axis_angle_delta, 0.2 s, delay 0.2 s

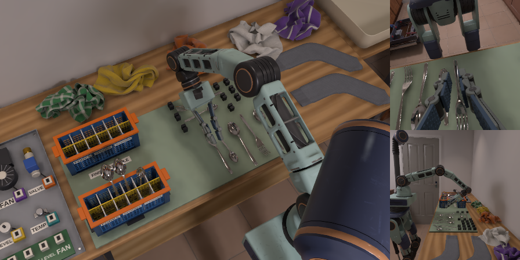R 447 40 946, -77 -6 -64, -7 100 -1, 16. Base. Camera -107 456 2134, 44 -27 -86, -49 -87 2

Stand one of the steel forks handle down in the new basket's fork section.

position: 0.2 -0.7 -1.9; rotation: 0.17 -0.06 -0.98 4.0
base: 0.0 0.0 0.0
